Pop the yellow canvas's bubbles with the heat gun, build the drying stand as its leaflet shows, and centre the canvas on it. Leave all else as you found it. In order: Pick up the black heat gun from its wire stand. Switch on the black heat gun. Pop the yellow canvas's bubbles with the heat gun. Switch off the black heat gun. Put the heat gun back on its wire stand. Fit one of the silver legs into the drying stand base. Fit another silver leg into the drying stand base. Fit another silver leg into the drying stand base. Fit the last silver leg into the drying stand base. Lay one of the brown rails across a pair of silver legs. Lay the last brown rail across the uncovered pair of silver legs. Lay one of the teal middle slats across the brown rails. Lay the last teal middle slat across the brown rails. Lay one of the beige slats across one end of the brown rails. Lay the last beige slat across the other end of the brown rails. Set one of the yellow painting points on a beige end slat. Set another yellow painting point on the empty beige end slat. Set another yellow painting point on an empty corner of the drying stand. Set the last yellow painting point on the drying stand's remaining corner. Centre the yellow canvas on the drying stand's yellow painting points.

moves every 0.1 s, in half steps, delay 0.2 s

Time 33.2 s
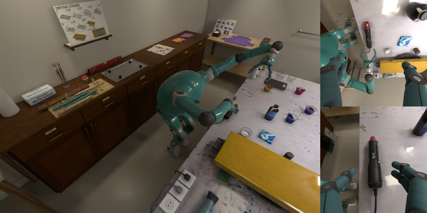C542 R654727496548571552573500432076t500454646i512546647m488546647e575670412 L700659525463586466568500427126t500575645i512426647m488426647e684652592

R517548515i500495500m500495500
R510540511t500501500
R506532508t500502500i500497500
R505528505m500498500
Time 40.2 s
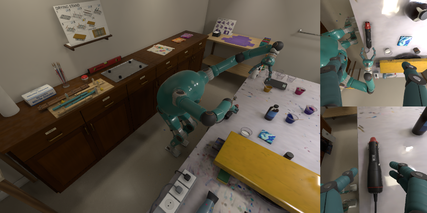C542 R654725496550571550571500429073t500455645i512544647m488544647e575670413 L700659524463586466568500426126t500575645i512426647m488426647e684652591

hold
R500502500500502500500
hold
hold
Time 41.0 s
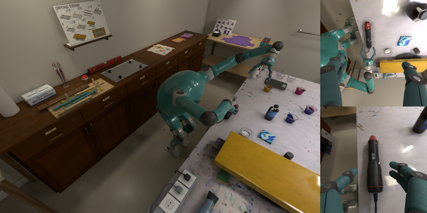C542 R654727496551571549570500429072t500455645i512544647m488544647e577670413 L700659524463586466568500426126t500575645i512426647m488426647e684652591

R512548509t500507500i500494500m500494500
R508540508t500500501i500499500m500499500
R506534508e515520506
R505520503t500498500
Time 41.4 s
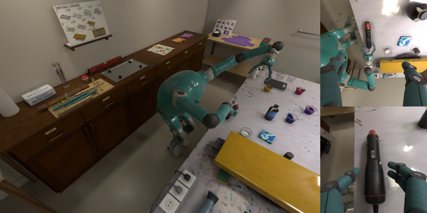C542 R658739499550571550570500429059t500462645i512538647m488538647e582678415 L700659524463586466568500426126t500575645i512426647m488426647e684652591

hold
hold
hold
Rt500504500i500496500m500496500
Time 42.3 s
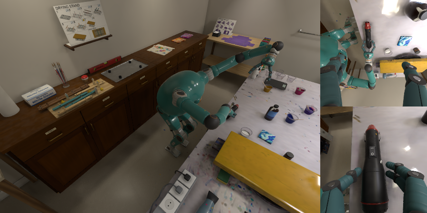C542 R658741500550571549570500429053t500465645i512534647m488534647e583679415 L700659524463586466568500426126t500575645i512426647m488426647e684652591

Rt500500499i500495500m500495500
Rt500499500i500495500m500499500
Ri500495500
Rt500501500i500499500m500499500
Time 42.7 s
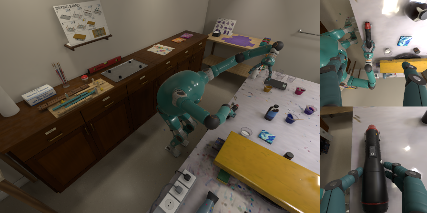C542 R658741500550571549570500429046t500466645i512528647m488530647e583679415 L700659524463586466568500426126t500575645i512426647m488426647e684652591

Rt500512497i500493498m500491498
Rt500523493i500485495m500483495
Rt500529490i500479493m500478493
Ri500479493
Ri500479493m500478493
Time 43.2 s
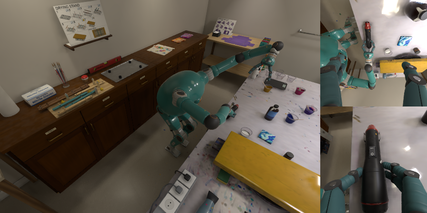C542 R658741500550571550570500429041t500469645i512526646m488529646e583679415 L700659524463586466568500426126t500575645i512426647m488426647e684652591

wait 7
R500472500
R498440499
R498418499
R497412497e479442501
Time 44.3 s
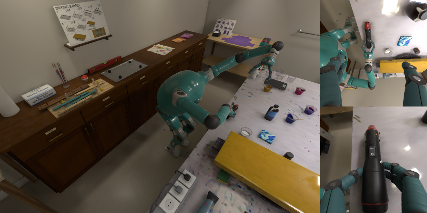C542 R658737500550571549570500429041t500469645i512526646m488528646e582675415 L700659524463586466568500426126t500575645i512426647m488426647e684652591

R492410492
R487408486501502498500 L499500496
R478410480 L494498469
R470410473 L485492438
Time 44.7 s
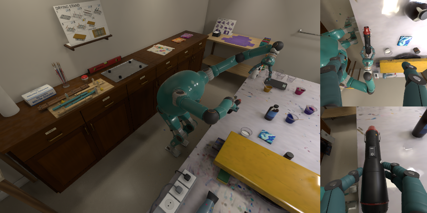C542 R657718498551571549570500428041t500469645i512526646m488528646e576664415 L700659524463586466568500426126t500575645i512426647m488426647e684652591

R464412466500502500500e440466486 L479490414
R459414460e437468489 L476490403
R455416457499502502500e433476488 L477490399
R455420457e437484489 L477488401
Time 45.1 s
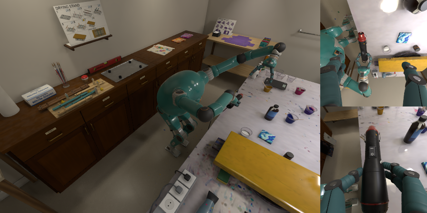C542 R650699492552570548569499427041t500469645i512526646m488528646e563657412 L697657510463586466568500426126t500575645i512426647m488426647e684649578

R462430463e446488492 L479490416
R472444474500502500500 L484492436
R485470486 L493496465
hold
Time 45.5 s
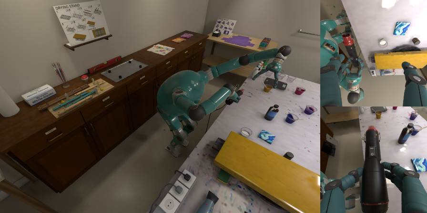C542 R640681483552571548568500426041t500469645i512526646m488528646e551654410 L692655488463587466568500426126t500575645i512426647m488426647e682645562

hold
hold
R500498500 L500500500
hold
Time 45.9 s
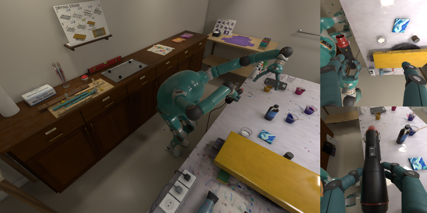C542 R640680482552571547567500426041t500469645i512526646m488528646e550654410 L692655487463587466568500427126t500575645i512426647m488426647e681645561

hold
hold
hold
hold
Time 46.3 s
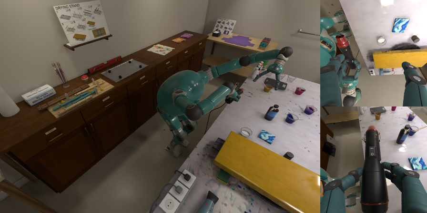C542 R640680482552571547567500426041t500469645i512526646m488528646e550654410 L692655487463586466568500427126t500575645i512426647m488426647e681645561

hold
hold
hold
hold
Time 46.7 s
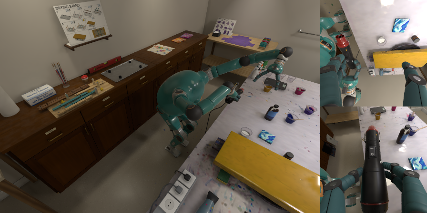C542 R640680482552571547567500426041t500469645i512526646m488528646e550654410 L692655487463586466568500426126t500575645i512426647m488426647e681645561

hold
B501499500
B504495500
B509490500
B514484500
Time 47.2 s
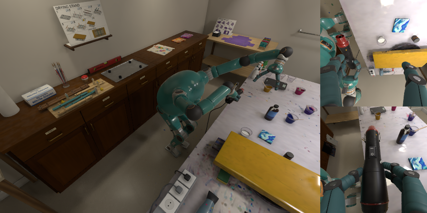C542 R640680481552571547567500426041t500469645i512526646m488528646e550654409 L692655486463586466568500427126t500575645i512426647m488426647e681645560

B518478500
B522474500
B526471500
B528468500
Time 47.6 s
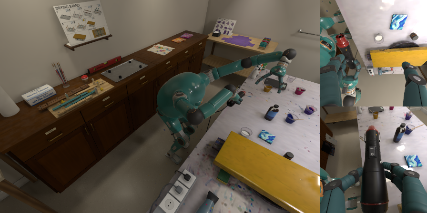C542 R640680470552571547567500426041t500469645i512526646m488528646e551654397 L692655474463586466568500427126t500575645i512426647m488426647e682645548

R501500498 B529466500
B530465500
B530465500
B530465500
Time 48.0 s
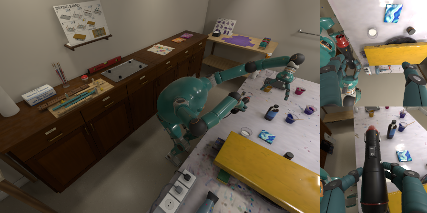C542 R640680450552571547567500426041t500469645i512526646m488528646e551654378 L692655455463586466568500427126t500575645i512426647m488426647e682645528

B528467500
B525471500
B522475500
B518479500
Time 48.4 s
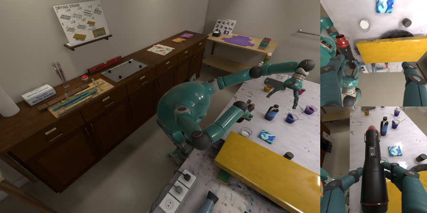C542 R641680429552571547567500426041t500469645i512526646m488528646e551654359 L693655433463587466568500426126t500575645i512426647m488426647e682645509

B514484500
B509489500
B505495500
hold
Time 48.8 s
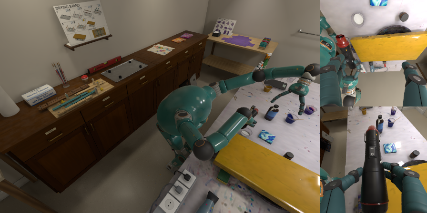C542 R641680420552571547567500426041t500469645i512526646m488528646e552654349 L693655425463587466568500426126t500575645i512426647m488426647e683645499

hold
hold
hold
hold
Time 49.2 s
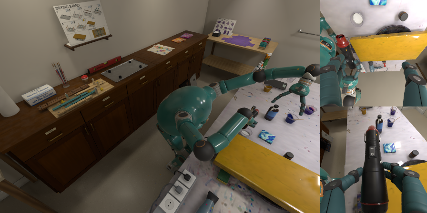C542 R641680421552571547567500426041t500469645i512526646m488528646e552654348 L693655426463586466568500427126t500575645i512426647m488426647e683645499

hold
hold
hold
hold
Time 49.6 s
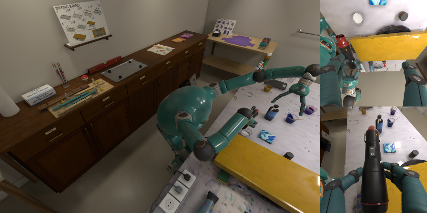C542 R641680421552571547567500426041t500469645i512526646m488528646e552654348 L693655425463586466568500426126t500575645i512426647m488426647e683645499

L486504482
L470510463
L458516448
L454518440
L451518435
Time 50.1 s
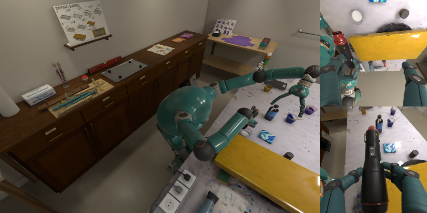C542 R641680421552571547567500426041t500469645i512526646m488528646e552654348 L688657418463587466568500426126t500575645i512426647m488426647e682645496

L452516438
L460514448
L470510463
L484506481
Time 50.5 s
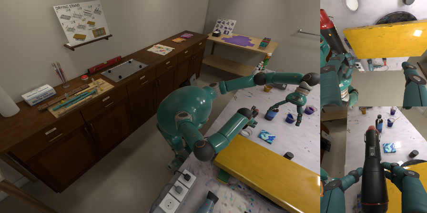C542 R641680420552571547567500426041t500469645i512526646m488528646e552654348 L679660406463587466568500426126t500575645i512426647m488426647e680646487

L495502495
hold
hold
hold
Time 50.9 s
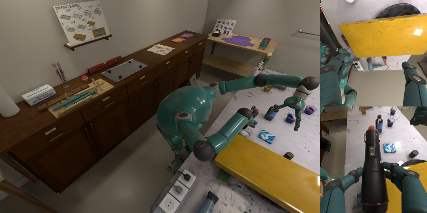C542 R641680421552571547567500426041t500469645i512526646m488528646e552654348 L676661402463587466568500426126t500575645i512426647m488426647e680646486

L481504518
L461510537498502499500
L449514551496502501500e522502574
L446518554
L459526539
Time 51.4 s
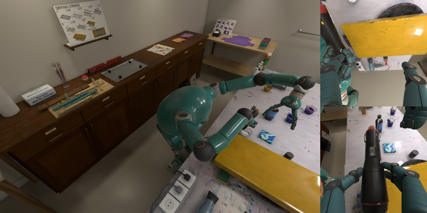C542 R641680421552571547567500426041t500469645i512526646m488528646e552654348 L669663409463586465567499426126t500575645i512426647m488426647e683647496

L478532519500502500500
L492528506
L498520501
L500518500
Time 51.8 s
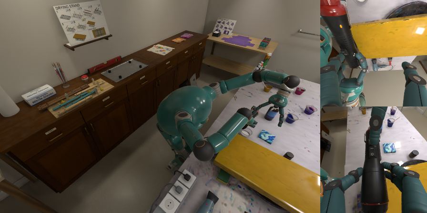C542 R641680421552571547567500426041t500469645i512526646m488528646e552654348 L663669415463586464567498426126t500575645i512426647m488426647e686649504

L500516500
L500510500
hold
hold
